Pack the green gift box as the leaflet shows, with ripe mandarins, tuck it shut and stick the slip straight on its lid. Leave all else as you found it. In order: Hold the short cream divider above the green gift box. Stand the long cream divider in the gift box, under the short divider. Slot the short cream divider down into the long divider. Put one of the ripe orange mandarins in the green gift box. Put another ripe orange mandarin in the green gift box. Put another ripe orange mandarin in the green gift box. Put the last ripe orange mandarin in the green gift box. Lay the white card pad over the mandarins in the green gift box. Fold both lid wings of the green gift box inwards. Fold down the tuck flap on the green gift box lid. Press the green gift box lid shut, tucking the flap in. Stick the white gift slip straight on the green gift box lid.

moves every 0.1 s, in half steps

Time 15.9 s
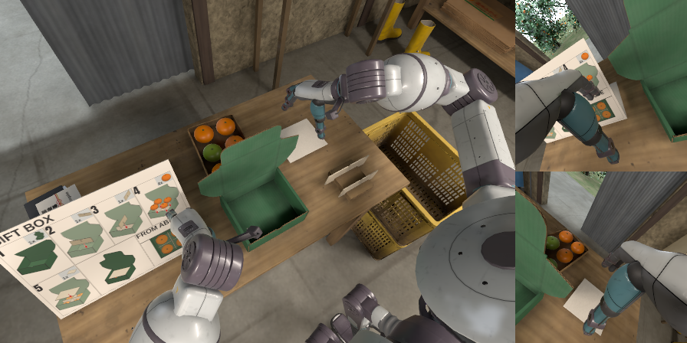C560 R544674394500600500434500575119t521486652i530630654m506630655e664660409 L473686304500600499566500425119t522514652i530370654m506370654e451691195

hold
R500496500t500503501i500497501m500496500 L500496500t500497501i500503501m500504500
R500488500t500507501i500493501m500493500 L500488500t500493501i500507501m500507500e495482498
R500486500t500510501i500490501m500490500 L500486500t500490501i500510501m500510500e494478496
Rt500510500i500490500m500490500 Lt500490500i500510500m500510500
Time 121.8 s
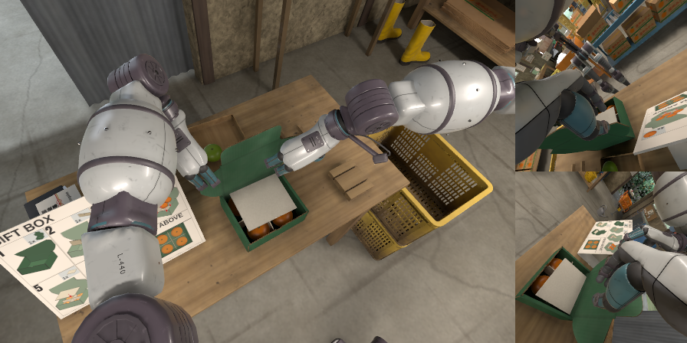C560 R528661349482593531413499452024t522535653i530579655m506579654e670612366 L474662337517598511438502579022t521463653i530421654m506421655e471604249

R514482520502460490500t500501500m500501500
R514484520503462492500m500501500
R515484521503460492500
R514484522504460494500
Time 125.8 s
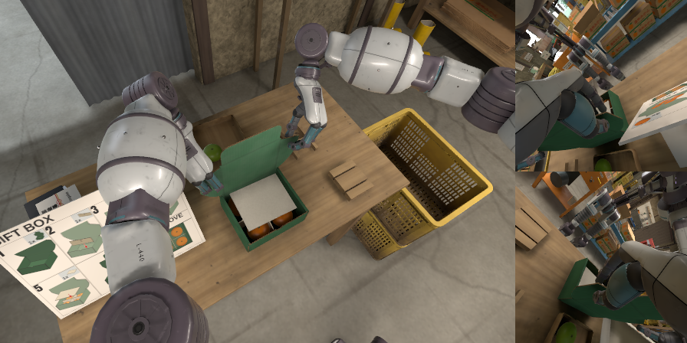C560 R534674377459589479541497409014t522541653i530574655m506576655e642620366 L475674340517598511438502579014t522459653i530425655m506425655e474607253

Rt499505500i500494500m500495500 Lt500496500i500505500m500505500
Rt500505500i500494500m500495500 Lt500496500i500505500m500505500
Rt500505500i500494500m500495500 Lt500496500i500505500m500506500
Rt500505500m500495500 Lt500496500i500505500m500506500
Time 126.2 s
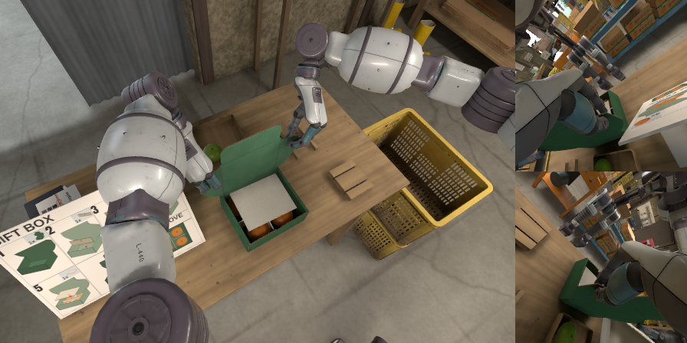C560 R534674377459589479541497409002t521546654i530567655m506570655e642620366 L475674340517598512438502579004t522455653i530431655m506431655e474607253

Rt500501499i500497499m500499499 Lt499500500i500502500m500501499
Rt501508497i500494497m500498498 Lt500493498i500504498m500502498
Rt502515495i500490496m500496498 Lt501486495i500507496m501504497
Rt502520493i499487495m500494498 Lt502482493i500509496m501506497
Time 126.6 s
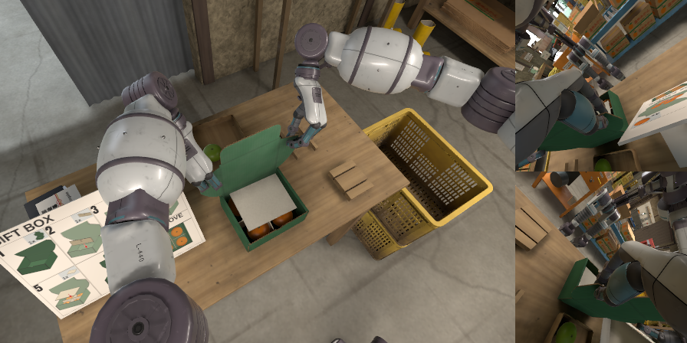C560 R534674377459589479541497409000t521547653i530565655m506568654e642620366 L475675340517598511438502579000t521453653i530434654m506431655e474607253

Lm501507497
Li499510496
hold
R502498495500508500500 L503498496500492500500m500507497
R503498489500518500500 L505498493500482500500
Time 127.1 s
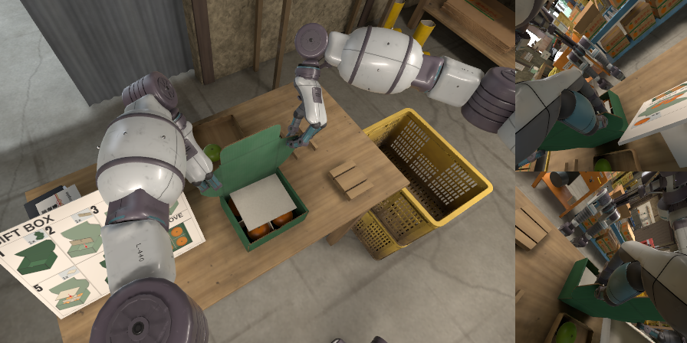C560 R534674377459589480539497408000t521548653i529565655m505568654e642620366 L475675340517598512437502578000t522452652i530435653m506432654e474607252

R505498484500530500500 L508498489500470500500
R506498481500536500500 L512498487500464500500
R505498479500538500500e564500499 L513498486499460498500e469506453
R505500479500538500500e563498497 L514498488499460498500
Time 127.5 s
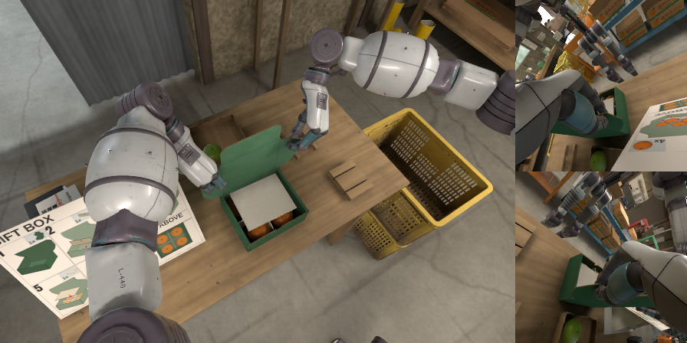C560 R535674374456589490517497402000t521547653i529564655m505568654e653621366 L477675338514598515421502562000t521452652i529435653m506432654e469609244

R502500479500540500500e563498495 L515498490499460498500
R502500479498540501500e560502494 L515500490499460498500i500508497
R500500478498540501500e557500493 L516498492499460498500
R498500479498540501500e553498493 L517498494499460498500
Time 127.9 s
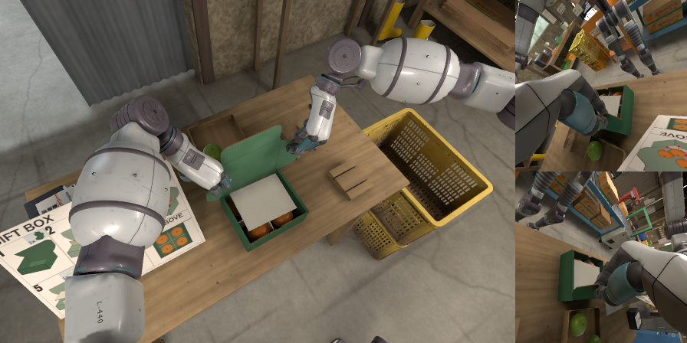C560 R536674370455589502490497401000t521547653i529564655m505568654e665621365 L479675336509598516408502538000t521453652i530436653m506432654e463610234

R498500479500540500500 L517498494499460498500
R496500479500540500500 L517498494499460498500
R494500480501540502500 L516498496501460497500
R494500479501540502500 L517498498502460499500e483500453
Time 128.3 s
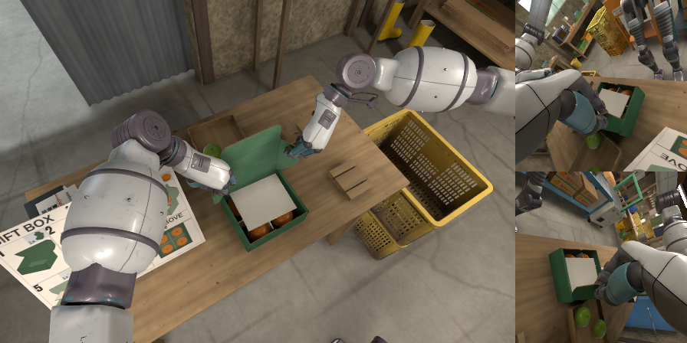C560 R535674367458589515462497407000t521547653i529564655m505567654e674620364 L483675335505598517401503511000t522453652i530436653m506432654e459612224

R492502480500538500500 L517498498502460499500e483496453
R492502480500538500500 L519498497502460499500e483496455
R490504480501540502500 L520502499501460497500e486500455
R490504480502540504500 L520498499502460499500
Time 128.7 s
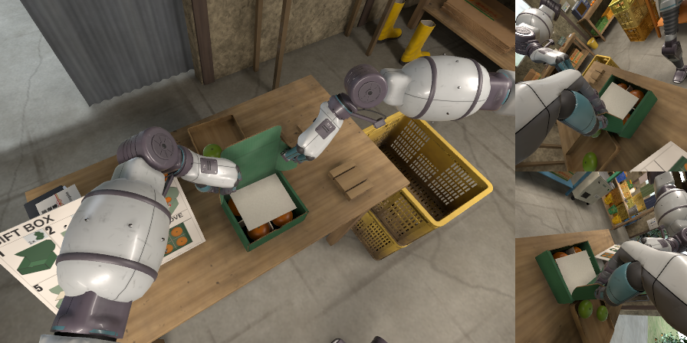C560 R534674364463589526439497421000t521547653i529564655m505567654e678617363 L486675335500598518401503483000t522453652i530435653m506432654e456611215

R490504480504540503500 L518500500504460500500
R492506480504538503500 L521500498504462500500
R491506478506538504500 L521502496507462501500
R491508478508538507500 L521502496510462502500e487486457
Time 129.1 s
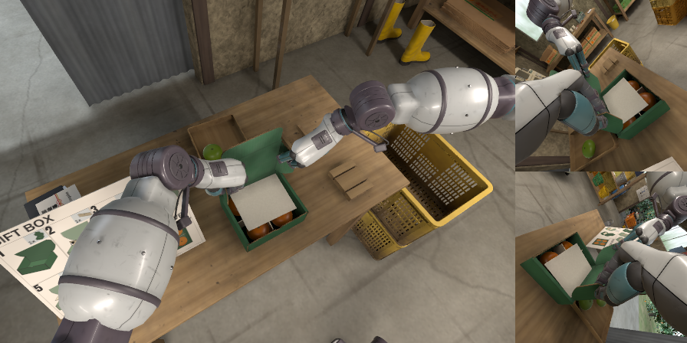C560 R532674360470588537420497440000t521547653i529564655m505567654e680617363 L490675335494598520409502458000t522453652i530435653m506432654e454610207

R494510474510538511500 L520504492513462503500e486484451
R496514471513536512500e500538491 L525508487517464503500t503483494e488486450
R500518469516532514500 L527512482521468505500
R503522467522528516500 L527516477524474508500
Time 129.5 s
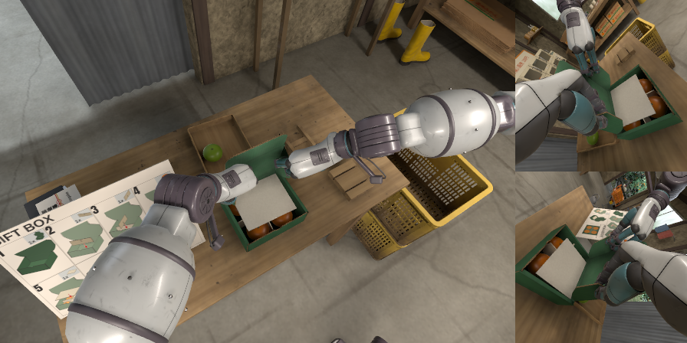C560 R531676355473583550408494461000t521547653i529564655m505567654e681623361 L494677333485595527423505437000t522453652i530435653m506432654e451607197

R510530463526522520500 L527524470530482510500
R516536461532514522500 L528530463533488512500
R521542462534506523500 L526536460535496516500
R520546465537500519500 L525540460534502518500
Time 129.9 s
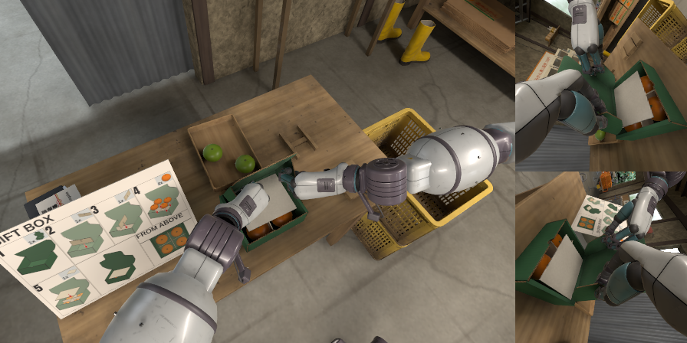C560 R534681348468568567406486469000t521547653i529564655m505567654e685638354 L499682327474586544428513432000t522453652i530435654m506433654e451614184

R523548470538494517500 L518544461532506522500
R523550475539490514500 L515546463528510524500
R524550481537488510500e535536464 L510546468525514528500
R521548485535486507500 L506544472523514527500
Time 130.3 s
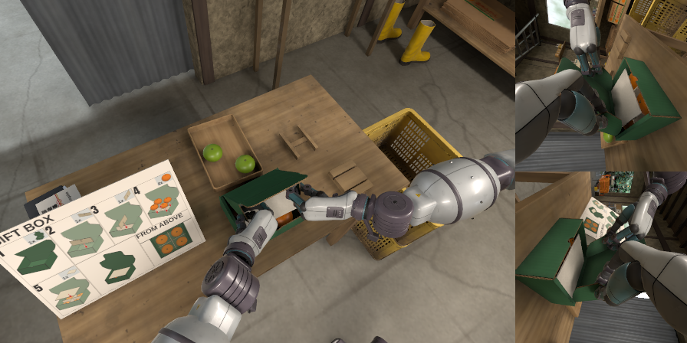C560 R538689343458546578410485460000t521548653i529565655m505567654e692648346 L502689321465570562422515440000t522453652i530435654m506433654e455629171

R518540491530488502500 L502538479516512523500
R513534495525490501500 L501530484510510520500
R506520499 L500518491506506512500
hold
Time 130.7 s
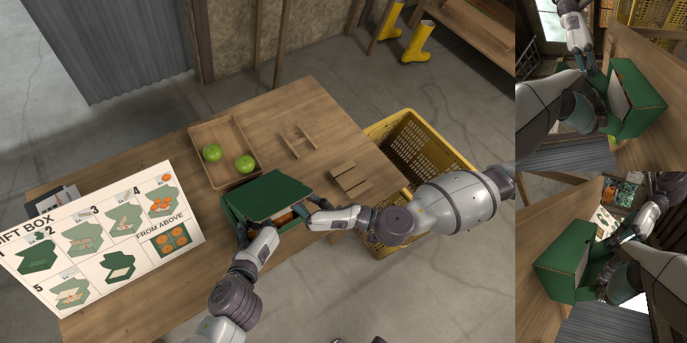C560 R541694341451532581413491451000t521548653i529565655m505567654e696651342 L503694318461559571416509447000t522453652i530435654m506434654e458635165

hold
hold
Rt502510497i500494498m501498499 Lt504476491i499513494m500507497
Rt500501500i500499500m500499500 Lt504474490i499514494
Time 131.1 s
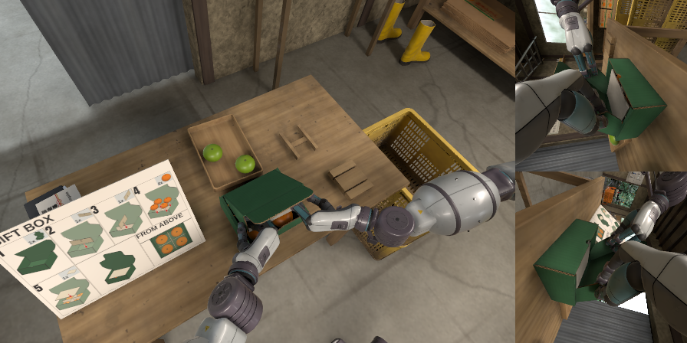C560 R541694341451532581413491451000t521547653i529565655m505567654e696651342 L503695317461559571416509447000t522452652i530435654m506434654e459636165

Rt500499500i500501500m500501500
Li500515493m501508496
R500502504502500499500t500500499i500501500m500501500
Ri500502500m500502500
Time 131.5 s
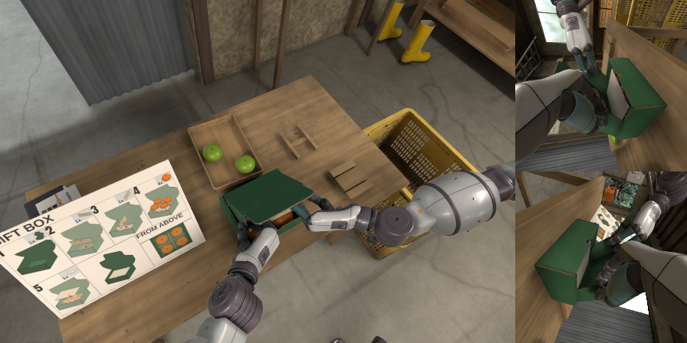C560 R541694341451532581413492451002t520545653i529566655m505569654e696651342 L503695318461559571416509447000t522452652i531435654m506433654e459636165

Rt501496500i500505500m500505500
Rt501492500i500511500m500507500
Ri500509500
Rt501498500
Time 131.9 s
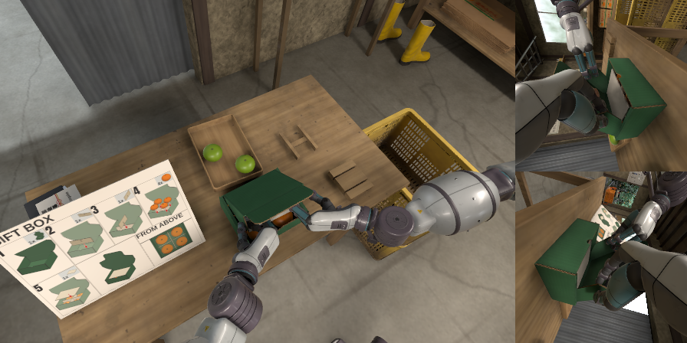C560 R541694341451531582413492451017t521538653i529575655m505575654e696651342 L502694317461558571416509447000t523452653i532435654m506433654e459636165

Rt500501500
Rt500502500
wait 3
R501500497
R511492481
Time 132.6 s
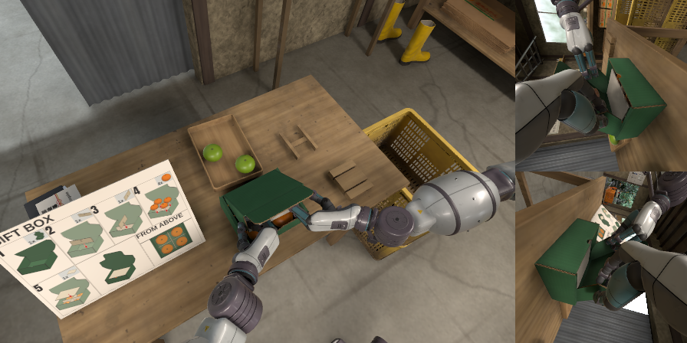C560 R541694341452531582413492451017t521540653i529577655m505576654e696651342 L502694317461558571416509447000t523452653i532435654m506433654e459636165

R525486465
R541478457494504501500
R552474466488508499500t500498500i500501500m500502500
R562468502480514501500t500495500i500505500m500506500e546452501
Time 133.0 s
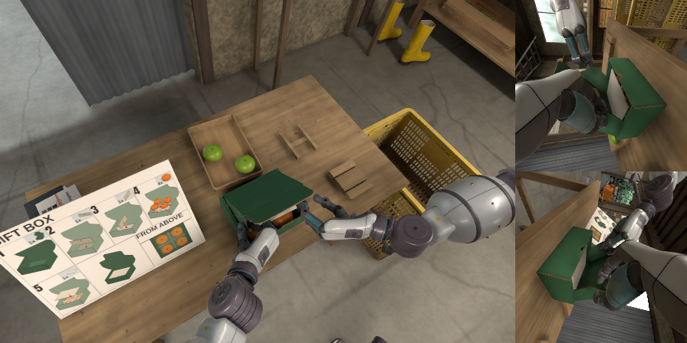C560 R549690333454536581411490455019t521539653i529577655m505577654e702649341 L502695317461558571416509447000t523452653i532435654m506433654e459636165

R564468541471520501500t500492500i500508500m500509500
R548470568467524501500t500490500i500510500m500510500
R524474573467524501500t500489500i500511500m500510500
R501476572467522501500t500489500i500511500m501510500
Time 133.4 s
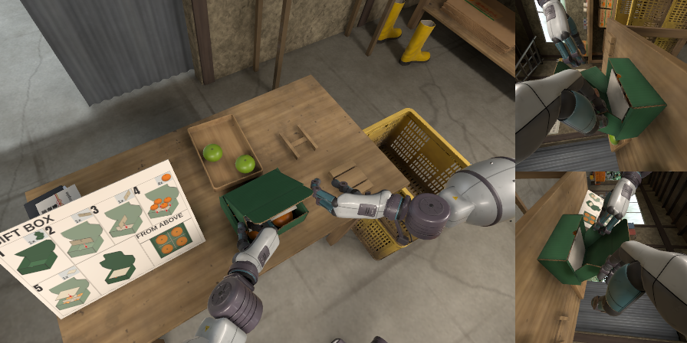C560 R558685346466553578406480472044t521526653i529590655m505590654e709637343 L503695317461558571416509447000t523452653i532435654m506433654e459636165

R483478567467524501500t500489500i500511500m501511500
R471480562467524501500t501489500i500510500m500511500
R464486557467524501500t501489500i500510500m500511500e456500527
R458486550467522501500t500489500i500511500m500511500
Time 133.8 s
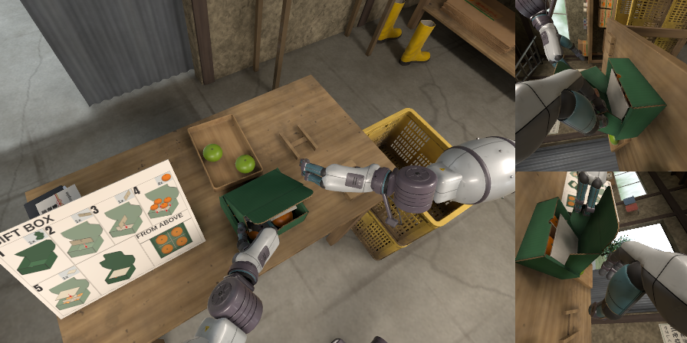C560 R553682358477570568403475493071t522513653i529604655m506604654e704635347 L503695317461559571416509447000t523452653i532435654m506433654e459636165

R454490546467524501500t500491500i500509500m500508500
R448492540466524499500 Lt504474489m500507497
R447494536466524499500
R447494532467522501500
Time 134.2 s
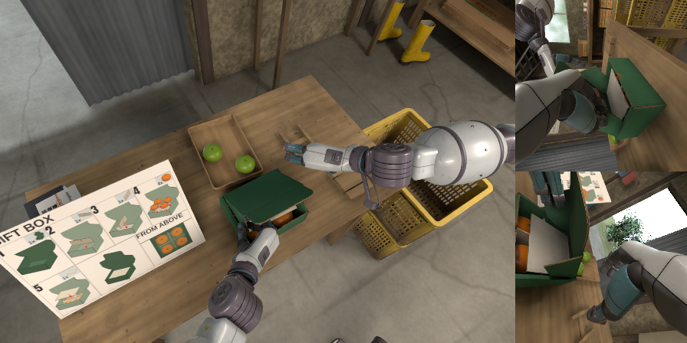C560 R543681365487584552404477515085t521506653i530611655m506610654e691638352 L502695317461559571416509447000t523452652i532435654m506433654e459636165

R449498528467522501500
R450500525467522501500e432512517
R448502522466524499500e431512515
R449504519467524501500e432512512
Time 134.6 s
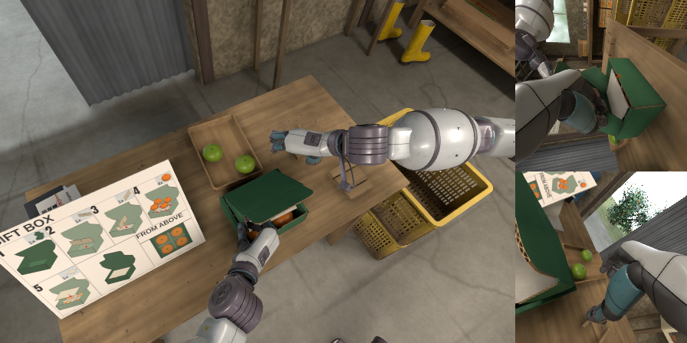C560 R533681369494595532408482535085t521506653i530611655m506610654e678641355 L503695317461558571416509447000t523452652i532435654m506433654e459636165

R450504517467522501500e435516509
R454508515468522498500e437516505
R454506512468522498500e437516503
R455508509469524500500e440514501
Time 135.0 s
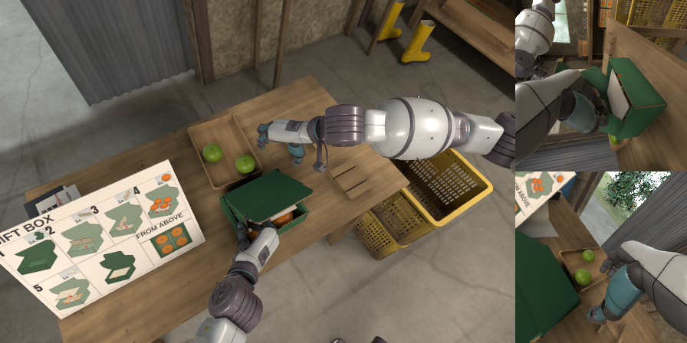C560 R524683370498599510415493551085t521506653i530611655m506610654e664644356 L502694318461558571416509447000t523452652i532435654m506433654e459636165

R458514506466524499500
R460512505466522499500
R462510504466522499500
R465516502468522498500
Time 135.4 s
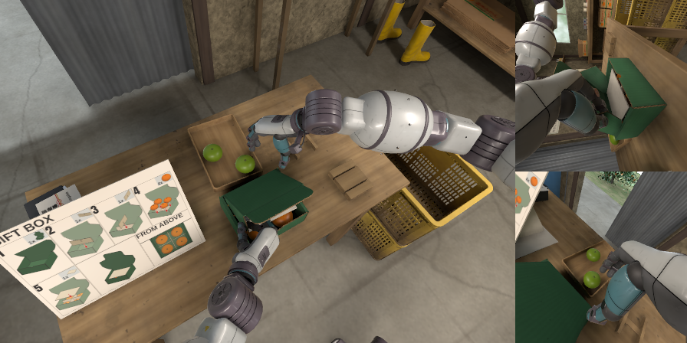C560 R516685370498599486424508564085t521506653i530611655m506610654e653647356 L502694317461558571416509447000t523452652i532435654m506433654e459636165

R466516499468522498500
R470516498468522498500
R471516497466522499500
R475518495466522499500
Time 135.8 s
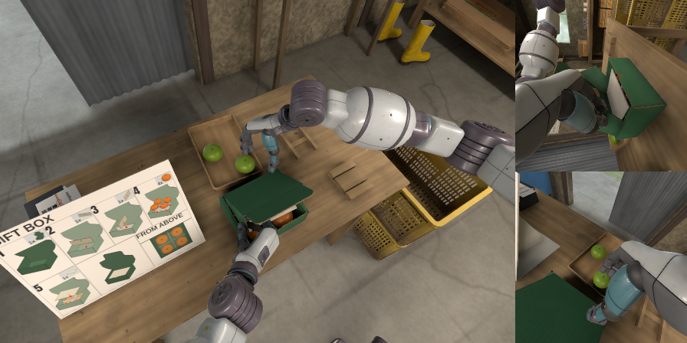C560 R510688368495593464434525571085t521506653i530611655m506610654e645650354 L502694317461558571416509447000t523452652i532435654m506433654e459636165

R477518494468522498500
R478518493468522498500
R481518494468522498500
R485520492466522499500
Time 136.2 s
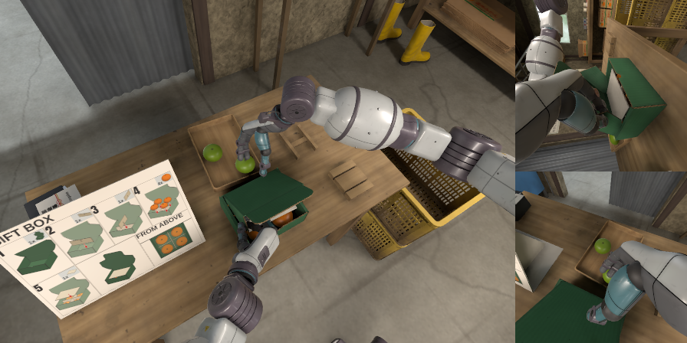C560 R506692366490582444446542573085t521506653i530611655m506610654e638654352 L502695317461558571416509447000t523452652i532435654m506433654e459636165

R488520490465522498500
R491518491465522498500
R493518490467522497500
R495518491467520497500
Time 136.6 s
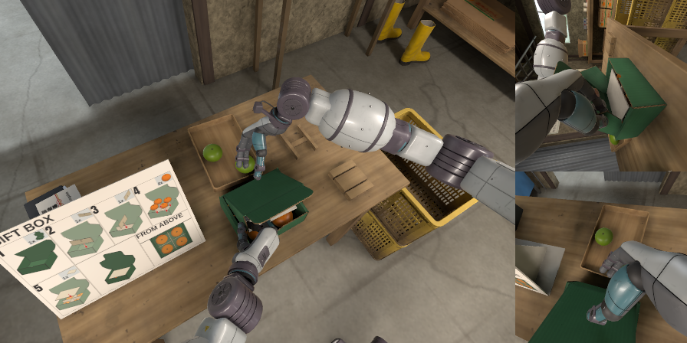C560 R504695363481567428457560568085t521506653i530611655m506610654e635658349 L502695317461559571416509447000t523452652i532435654m506433654e459636165

R498516492468520498500
R502514495474516498500e503512492
R504512495481512498500e506508495
R505510493491506500500
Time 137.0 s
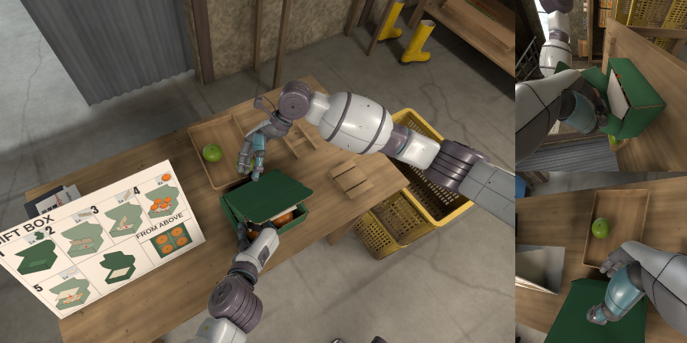C560 R504696362474555420465571560085t521506653i530611655m506610654e635660347 L502694317461558571416509447000t523452652i532435654m506433654e459636165

R509516487496502500500 Lt503480493i498512495m500506498
R511518483 Lt501493498i499504498m500502499
R511518481 Lt500501500i501500500m500499500
R510518484 Li501499500
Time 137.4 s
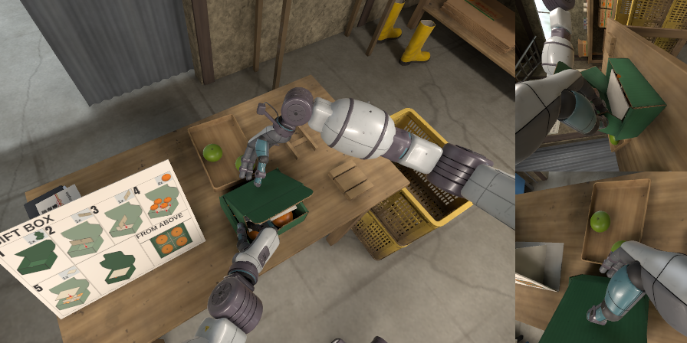C560 R506700358474554420465572560085t521506653i530611655m506610654e638663346 L503695317461559571416509447000t522454653i532434654m506432654e459636165

R508518485 Lm500499500
R505510488 Lt501500500i500499500m500499500
R502504495 L502498499t500502500i500497500m500497500
L508486485t499506499i500492500m500492500
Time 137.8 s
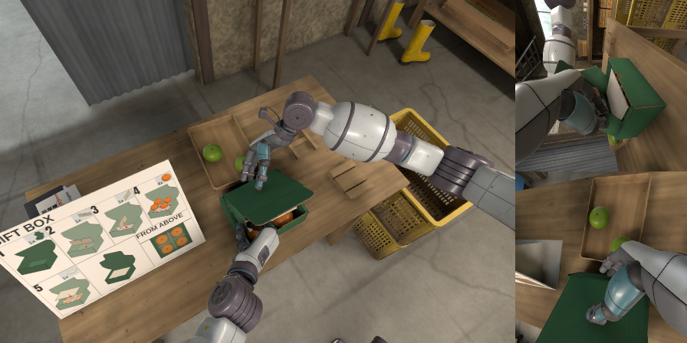C560 R507701357474554420465572560085t523505653i530611655m506610654e639664345 L503695317461559571416509447006t523457653i532432654m506430654e459636165

L518472469t499507499i499491500
Rt498500500 L527462452501498497500t499506500i498493501
L534458449504494494500t499502501e507494452
R501502497 L544458450509488487500t500499501e517514449
